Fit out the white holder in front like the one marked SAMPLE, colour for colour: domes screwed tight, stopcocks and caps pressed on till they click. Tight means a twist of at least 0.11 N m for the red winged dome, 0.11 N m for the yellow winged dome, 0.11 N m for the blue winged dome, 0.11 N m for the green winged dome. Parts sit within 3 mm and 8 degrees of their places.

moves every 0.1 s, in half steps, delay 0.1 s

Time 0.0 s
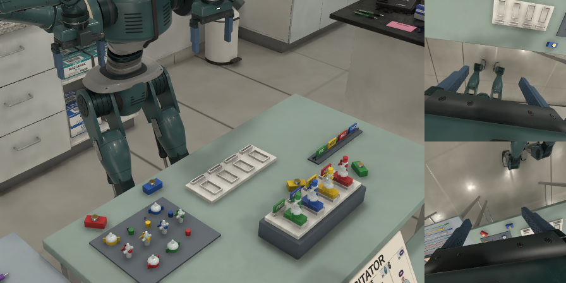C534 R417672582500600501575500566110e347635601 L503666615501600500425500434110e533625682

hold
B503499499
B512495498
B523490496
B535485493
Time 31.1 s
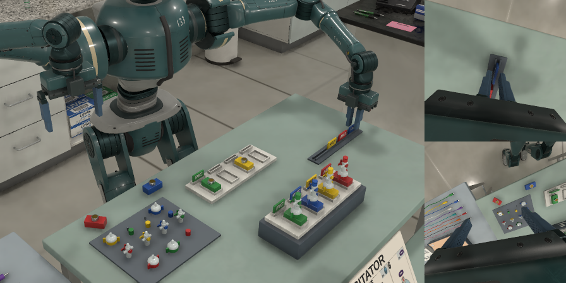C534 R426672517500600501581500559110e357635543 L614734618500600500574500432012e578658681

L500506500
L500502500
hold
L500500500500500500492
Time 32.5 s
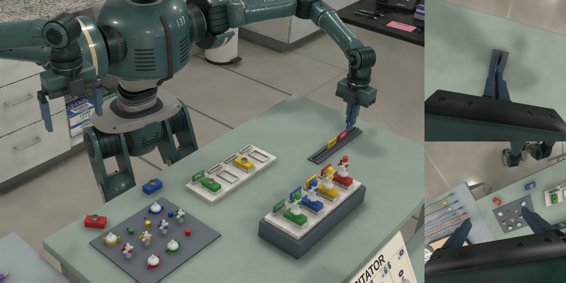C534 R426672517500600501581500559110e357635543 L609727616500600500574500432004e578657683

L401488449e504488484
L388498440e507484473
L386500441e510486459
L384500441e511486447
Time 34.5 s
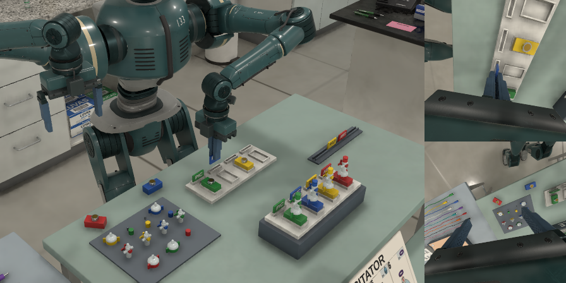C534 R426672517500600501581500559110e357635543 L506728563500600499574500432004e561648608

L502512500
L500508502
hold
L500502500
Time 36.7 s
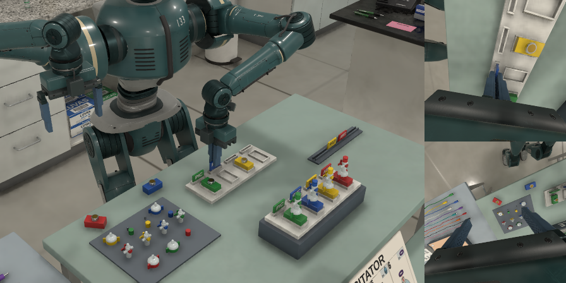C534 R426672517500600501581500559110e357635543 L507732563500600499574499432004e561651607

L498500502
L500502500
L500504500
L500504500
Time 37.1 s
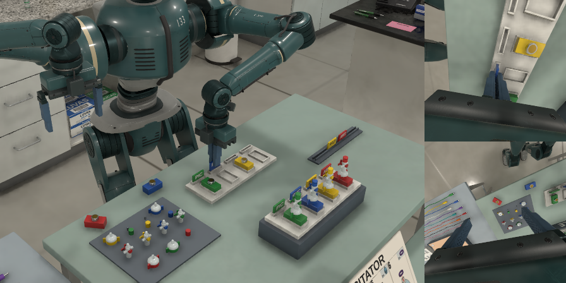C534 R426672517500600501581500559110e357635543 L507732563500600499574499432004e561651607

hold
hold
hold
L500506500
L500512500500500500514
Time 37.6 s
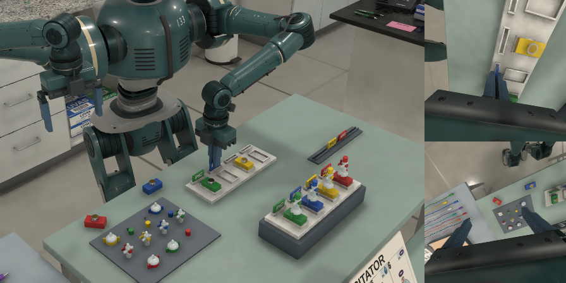C534 R426672517500600501581500559110e357635543 L507732563500600499574499432004e561651607

L500510500500500500512
hold
hold
hold
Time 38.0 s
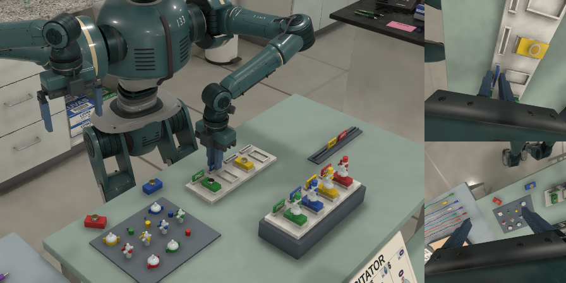C534 R426672517500600501581500559110e357635543 L507734563500600499574499432016e561652607

hold
L502484500
L504468502500500500504e503478508
L521460508e512470523
L542460516
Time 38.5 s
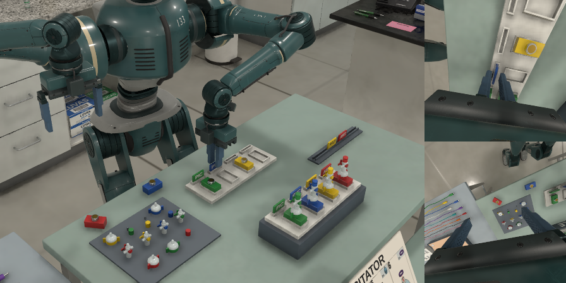C534 R426672517500600501581500559110e357635543 L507730563500600499574499432020e563648609

L571474527
L592490535
L606500540
L608502542
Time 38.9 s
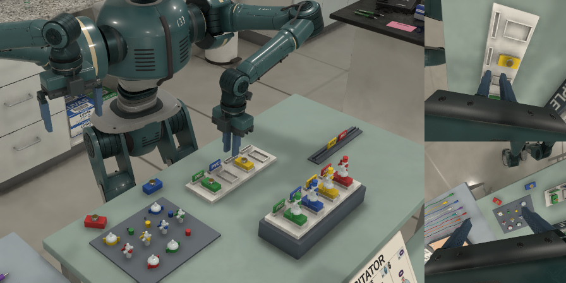C534 R426672517500600501581500559110e357635543 L523725569500600499574499432020e573647625

L608502542e535504591
L610502542e529502594
L610500542500498498500e520504586
L608500542
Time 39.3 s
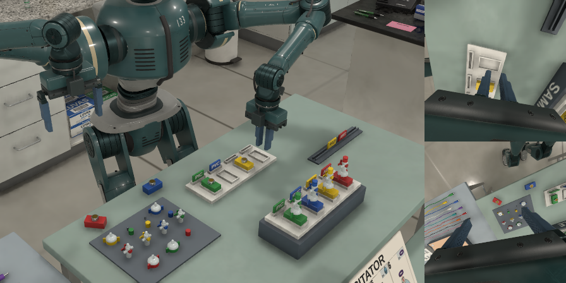C534 R426672517500600501581500559110e357635543 L547726578500600499574499432020e579648645

L610500542
L610502542
L610500542
L606500542
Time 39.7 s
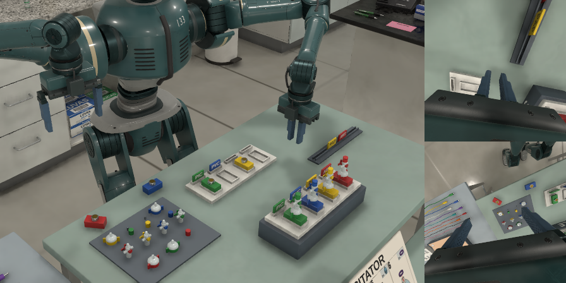C534 R426672517500600501581500559110e357635543 L570726587500600499574499433020e581651661

L602502539e498506540
L592504535e497502530
L567508524
L542512514
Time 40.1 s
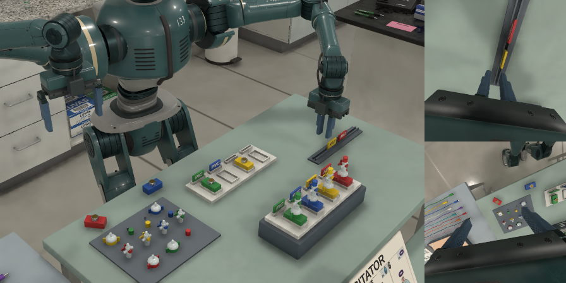C534 R426672517500600501581500559110e357635543 L591726595500600499574499433020e580653668

L519512506
L506508503
L500506500
hold
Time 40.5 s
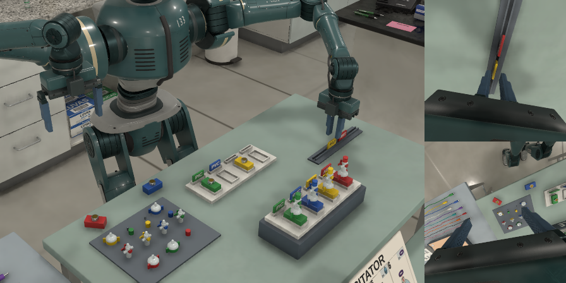C534 R426672517500600501581500559110e357635543 L595728597500600499574499433020e581654668

hold
hold
L498506500
L498514500
L498524500
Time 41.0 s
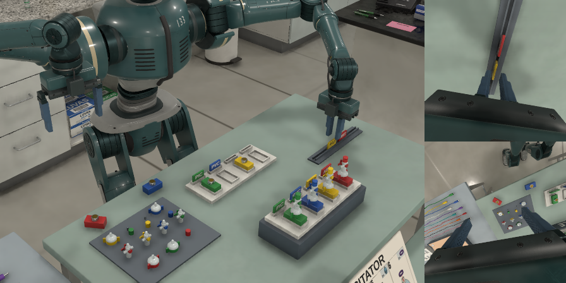C534 R426672517500600501581500559110e357635543 L594729596501600499574499433020e581654668

L498530500500500500489
L498526502
L500516500
hold
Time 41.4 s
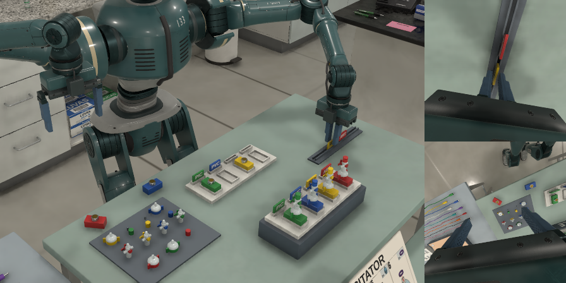C534 R426672517500600501581500559110e357635543 L594735597501600499574499433008e581656667

hold
L500500502500500500492
hold
hold
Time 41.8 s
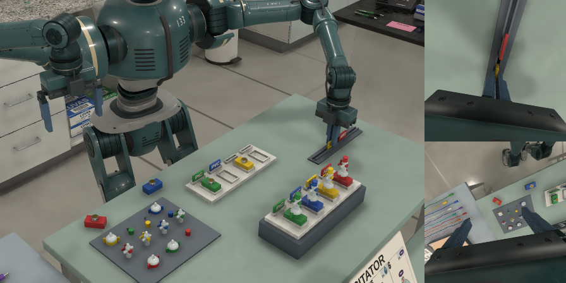C534 R426672517500600501581500559110e357635543 L594735597501600499574499433004e581656667

hold
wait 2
L500486498
L494470497
L473458493
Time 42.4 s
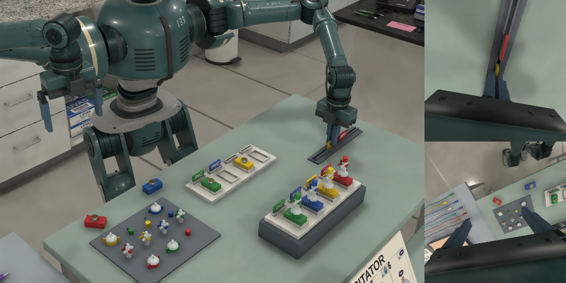C534 R426672517500600501581500559110e357635543 L594733596501600499574499433004e581655667

L448456485
L417472476
L392490468e501480470
L380500467
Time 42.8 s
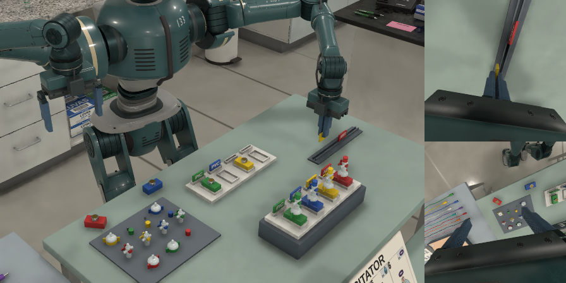C534 R426672517500600501581500559110e357635543 L581726593501600499574499433004e581652665

L378500465500500502500
L376500466
L378500465
L378500465500502502500e488484413
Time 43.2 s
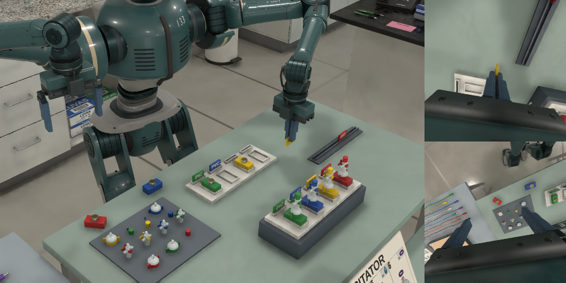C534 R426672517500600501581500559110e357635543 L555726586501600499574499433004e580649651

L380500467e481482407
L382500467
L389500468
L411500474
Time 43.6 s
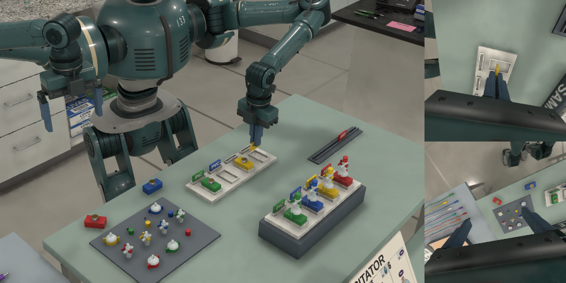C534 R426672517500600501581500559110e357635543 L533726579500600500574499432004e576647635

L440502484
L469508491
L490512497
L498512500
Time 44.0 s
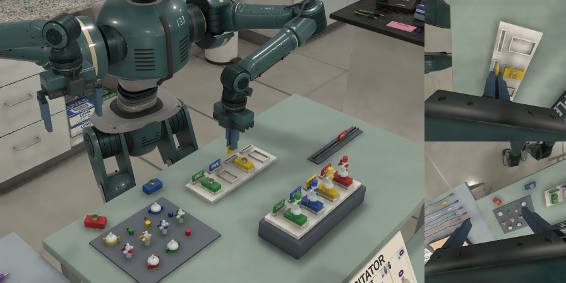C534 R426672517500600501581500559110e357635543 L518727575500600499574500432004e571648622

L500510500
L500506500
hold
hold
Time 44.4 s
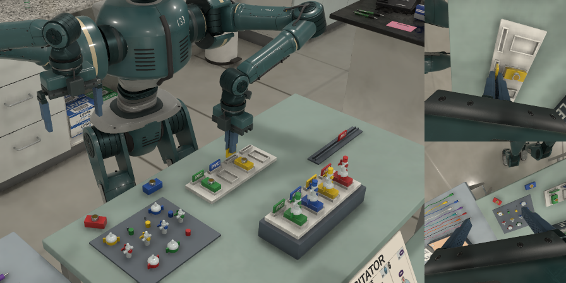C534 R426672517500600501581500559110e357635543 L518729575500600499574500432004e571648622

L500508500
L500514500
L500514500
L500512500
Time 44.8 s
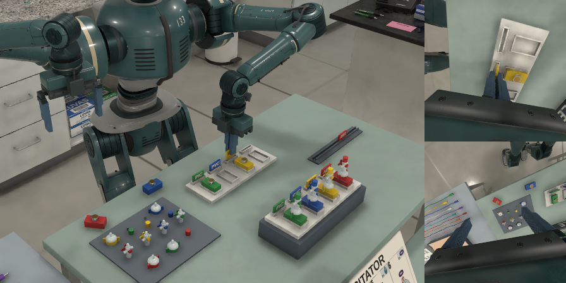C534 R426672517500600501581500559110e357635543 L518731575500600499574500432004e571650622

L500510502
L500508500
L500504500
hold
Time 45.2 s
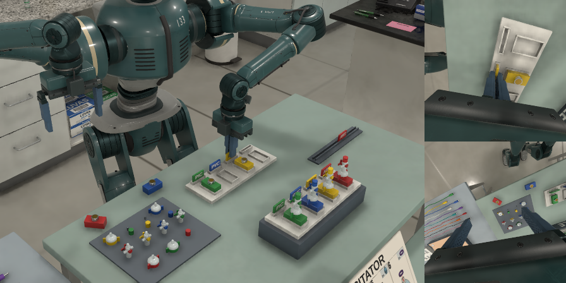C534 R426672517500600501581500559110e357635543 L518733575500600499574500432004e571651621

hold
L500506500
L500512500500498500514
L500510500500498500512
L500504500500500500500
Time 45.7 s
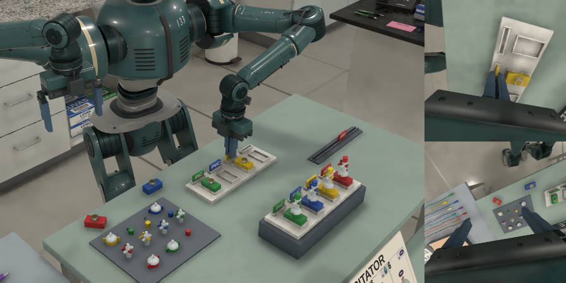C534 R426672517500600501581500559110e357635543 L518734576500600499574499433007e571651621

hold
hold
hold
L502484500e498484502
L506468501500500500504
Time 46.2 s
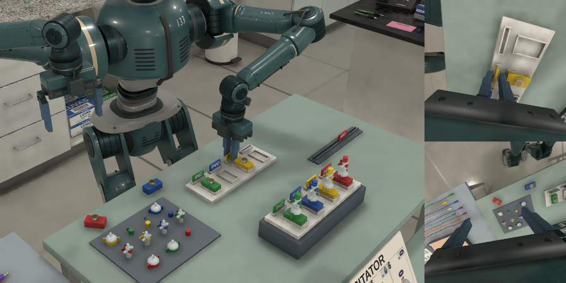C534 R426672517500600501581500559110e357635543 L518734576500600499574500433016e571650621

L523458508
L546460518
L579474529
L606490540
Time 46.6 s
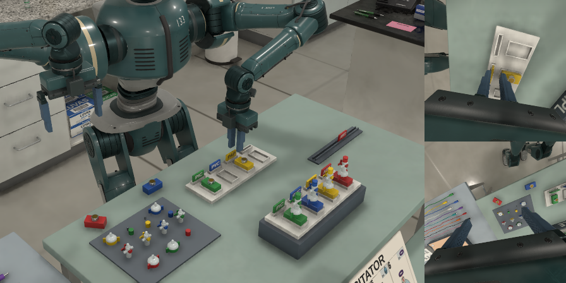C534 R426672517500600501581500559110e357635543 L525726578500600499574499433020e575647632

L621500547
L623500547e521508613
L625500546500500498500e510506602
L623500547
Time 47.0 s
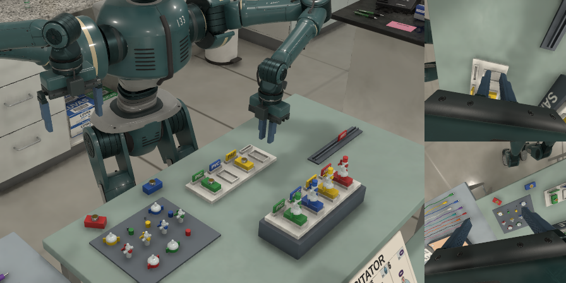C534 R426672517500600501581500559110e357635543 L550725588500600499574500433020e580649656

L623500547
L625500546
L625500546
L623502545
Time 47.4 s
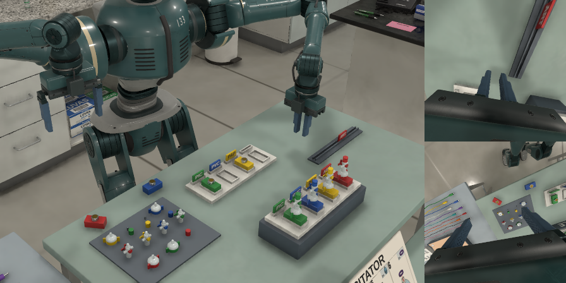C534 R426672517500600501581500559110e357635543 L577725597500600499574500433020e580653672

L615502543e495508529
L606504540500500498500e496502518
L577508527
L546512516
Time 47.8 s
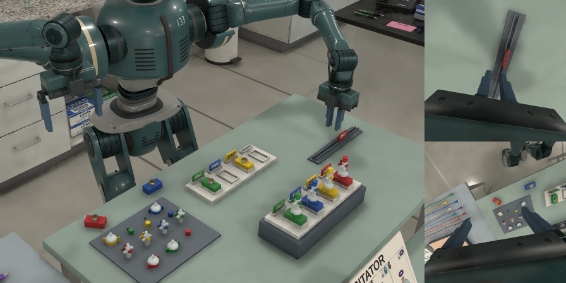C534 R426672517500600501581500559110e357635543 L600726606500600499574499433020e579654677

L521512506
L506508501
L500506498
hold
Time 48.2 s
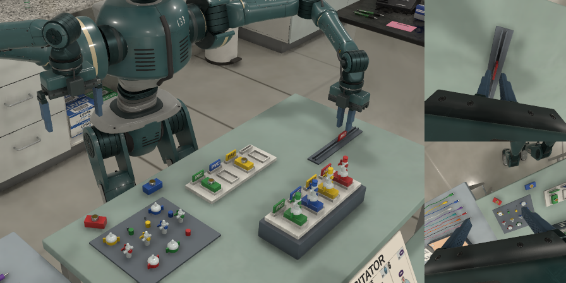C534 R426672517500600501581500559110e357635543 L604728608500600499574499433020e579655677

hold
L500500500
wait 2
L500506500
L500514500
L500524502
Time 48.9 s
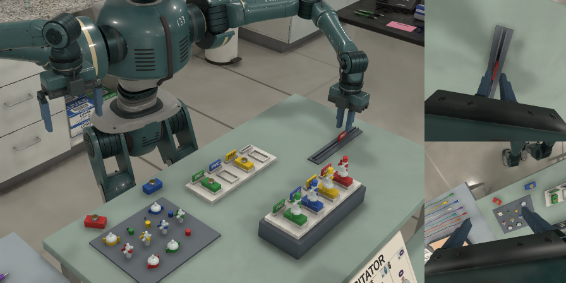C534 R426672517500600501581500559110e357635543 L604729608501600499574499433020e579655676

L498530502502500502489
L498526500
L500516498500500500500
hold
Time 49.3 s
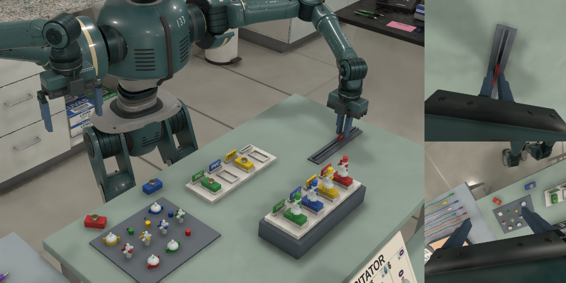C534 R426672517500600501581500559110e357635543 L604735608500600500574500433008e580657675

hold
hold
L500500500500500500492
hold
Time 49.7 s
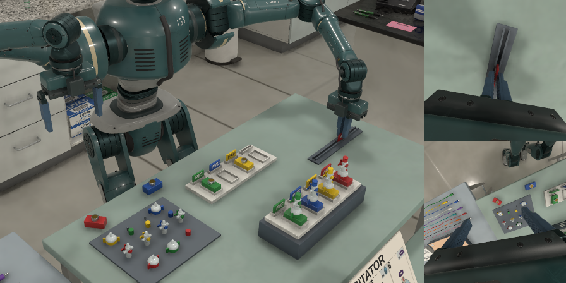C534 R426672517500600501581500559110e357635543 L604735608500600500574500433005e580657675

hold
hold
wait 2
L500484500
L494470499
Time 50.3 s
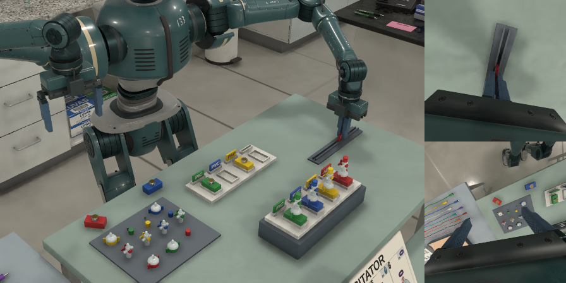C534 R426672517500600501581500559110e357635543 L604735608500600500574500433004e580657675

L473458493
L449460487
L420474480
L397490472e501488492
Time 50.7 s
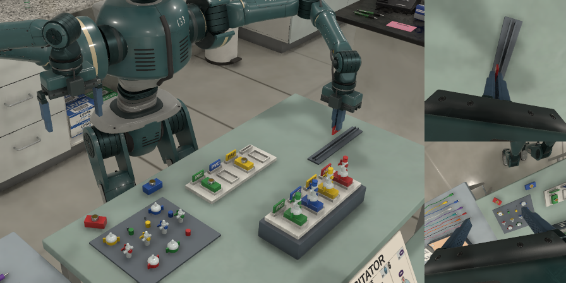C534 R426672517500600501581500559110e357635543 L594726605500600500574499433004e579655677

L383498469e504486478
L381500469e505484469
L379500469
L380500467
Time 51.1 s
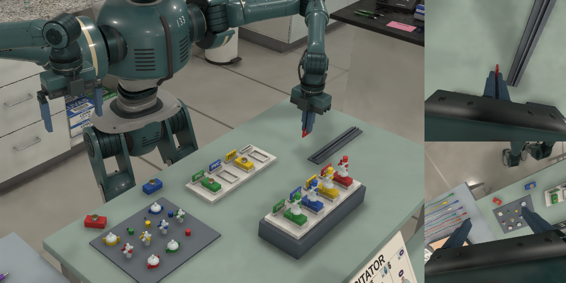C534 R426672517500600501581500559110e357635543 L572726599501600500574499433004e580652673

L380500467
L383500469
L385500471e498480414
L389500472
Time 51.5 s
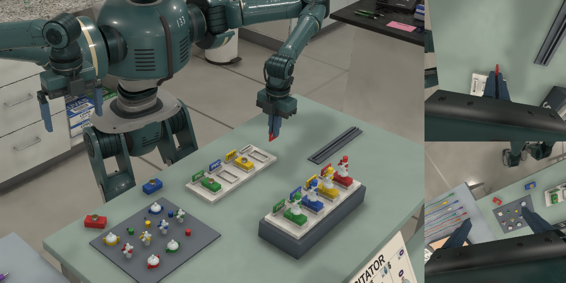C534 R426672517500600501581500559110e357635543 L544726592501600500574499433004e580649653

L413502476
L440504484
L469508493
L488512497
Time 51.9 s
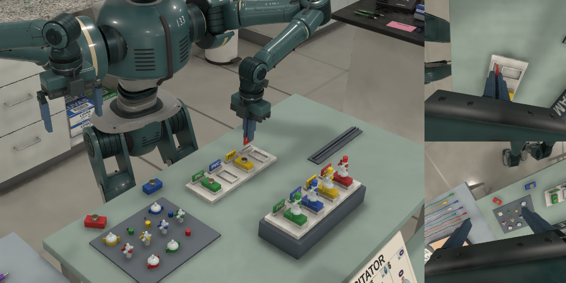C534 R426672517500600501581500559110e357635543 L530727589501600500574499433004e578648640

L498512498
L502510498
L502506500
hold
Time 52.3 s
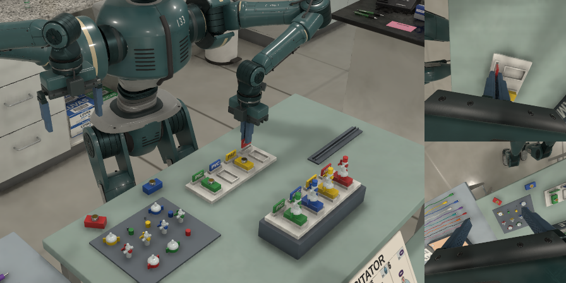C534 R426672517500600501581500559110e357635543 L530729588500600499574499433004e578649640

hold
L500506502
L500512502500502502500
L500514502
L502512500498500500500
